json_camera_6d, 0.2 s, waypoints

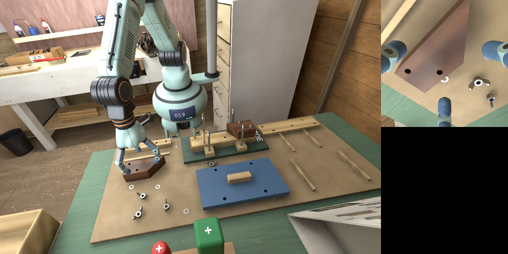R -166 108 605, 11 79 61, 38 53 -76, 90, tips 0 -53 146, 46 27 147, -46 27 146. Base. Camera 522, -11 -79 -61
{"arm": {"position": [-0.166, 0.108, 0.605], "rotation": [0.916, -0.320, 0.242, 0.385, 0.527, -0.757], "gripper": 0.090, "thumb": [0.000, -0.053, 0.146], "index": [0.046, 0.027, 0.147], "middle": [-0.046, 0.027, 0.146]}, "base": [0.000, 0.000, 0.000]}

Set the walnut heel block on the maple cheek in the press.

{"arm": {"position": [-0.178, 0.119, 0.608], "rotation": [0.937, -0.283, 0.206, 0.334, 0.544, -0.770], "gripper": 0.091, "thumb": [0.000, -0.053, 0.146], "index": [0.046, 0.027, 0.147], "middle": [-0.046, 0.027, 0.146]}, "base": [0.000, 0.000, 0.000]}
